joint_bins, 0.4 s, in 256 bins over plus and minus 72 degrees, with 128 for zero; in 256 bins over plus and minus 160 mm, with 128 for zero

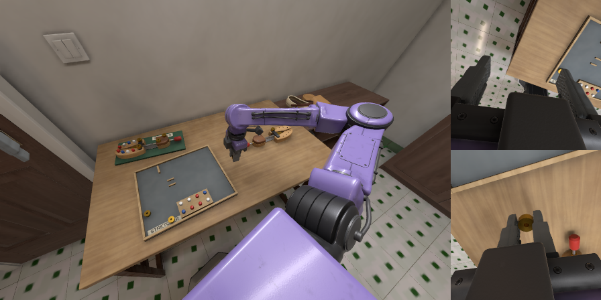R joints 149 80 28 125 -55 -97 -5, 403 -337 92, 1 1 -100, 96 -28 1, 22. L joints 142 9 17 58 16 -106 43, 600 240 316, 0 0 -100, 0 -100 0, 94. Torso joints 645. Base. Head -39 49. Camera 111 -49 598, 51 -41 -75, -63 -78 0

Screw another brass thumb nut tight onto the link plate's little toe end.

126 159 145 110 128 93 76 0 128 128 128 128 128 128 128 255 128 128 128 128 128 128
